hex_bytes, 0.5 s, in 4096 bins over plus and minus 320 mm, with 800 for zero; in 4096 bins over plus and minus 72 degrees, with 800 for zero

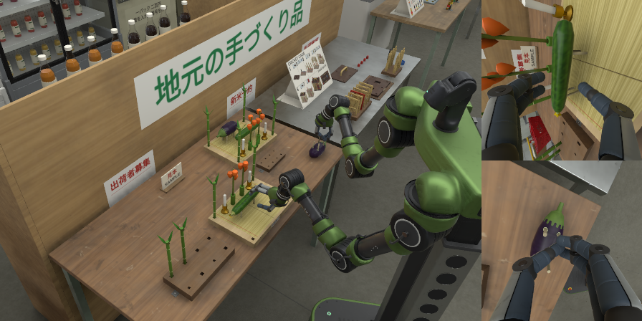R 469 1268 1730, 18 98 11, 98 -16 -15, 0, tips 0 -4 144, 12 1 142, -12 1 145. L 105 1255 1261, -68 57 46, 46 82 -34, 51, tips 0 34 145, 12 -33 146, -12 -33 147. Base. Camera 1372, 2 64 77, 100 -3 0

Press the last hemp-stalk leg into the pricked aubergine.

82B80C7868047F980EB268006DC83A8008EF827800916829804800805800800800974800800800800800800800800800800800800
